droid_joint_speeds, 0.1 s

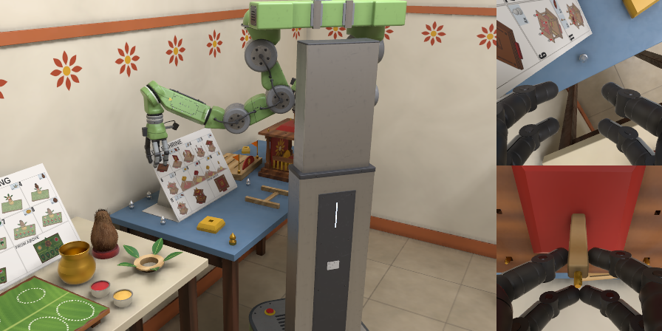R joints -2 -1 63 58 144 133 4, 585 -121 315, 24 23 -94, -71 71 -1, 14, tips 19 -15 147, 18 15 146, -18 7 143, -18 -7 143. L joints 75 -25 76 62 62 -150 1, 181 563 256, 0 0 -100, -97 -24 0, 37, tips 19 27 147, 18 -26 147, -18 -26 147, -18 26 147. Torso joints 782. Base. Camera -1645 737 895, 90 -26 -34, -28 -96 0

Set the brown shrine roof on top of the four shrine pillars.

[0.00, 0.00, 0.00, 0.00, 0.00, 0.00, 0.00, 0.86, 0.000, -0.026, 0.000, 0.000, 0.026, 0.001, 0.000, 0.035, 0.005, 0.000, -0.036, 0.006, 0.00, 0.00, 0.00, 0.00, 0.00, 0.00, 0.00, 0.71, 0.000, 0.000, 0.000, 0.000, 0.000, 0.000, 0.000, 0.000, 0.000, 0.000, 0.000, 0.000, 0.000, 0.000, 0.000, 0.00]
